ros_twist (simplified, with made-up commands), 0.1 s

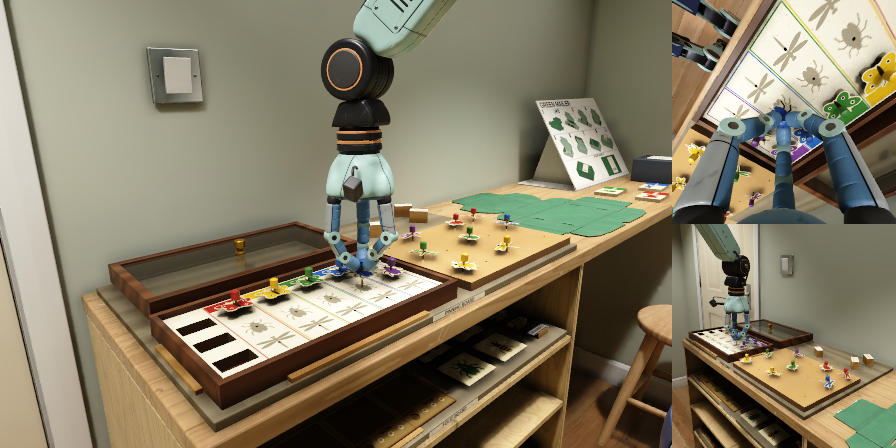R 406 143 72, -2 2 -100, 98 20 -2, 5, tips 0 -12 146, 9 5 146, -9 5 146. Base. Camera -35 561 291, 74 -62 -27, -65 -76 -3

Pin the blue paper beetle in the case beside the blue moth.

twist: {linear: {x: 0.000, y: 0.000, z: 0.000}, angular: {x: 0.00, y: 0.00, z: 0.00}}
gripper: {position: 0.000}
thumb: {thumb_x: 0.000, thumb_y: 0.000, thumb_z: 0.000}
index: {index_x: 0.010, index_y: -0.002, index_z: 0.002}
middle: {middle_x: 0.000, middle_y: 0.000, middle_z: 0.000}
cmd_vel: {linear: {x: 0.000, y: 0.000}, angular: {z: 0.00}}
